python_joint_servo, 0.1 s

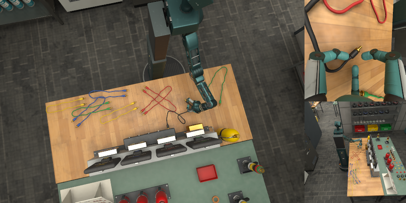R joints 77 40 54 -37 -94 -153, 80 -434 31, -32 52 -79, 53 79 30, 35, tips 0 -26 136, 22 13 136, -22 13 136. Torso joints 639. Base. Camera -273 -564 1482, 3 14 -99, 98 -21 0
arm.servo_j([1.352, 0.696, 0.937, -0.639, -1.637, -2.671])
arm.gripper.move(0.035)
arm.move_thumb(0.000, -0.026, 0.136)
arm.move_index(0.022, 0.013, 0.136)
arm.move_middle(-0.022, 0.013, 0.136)
torso.move(0.639)
base.move(0.000, 0.000, 0.000)

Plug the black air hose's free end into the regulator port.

arm.servo_j([1.350, 0.700, 0.892, -0.638, -1.599, -2.650])
arm.move_index(0.023, 0.013, 0.137)
arm.move_middle(-0.022, 0.012, 0.136)
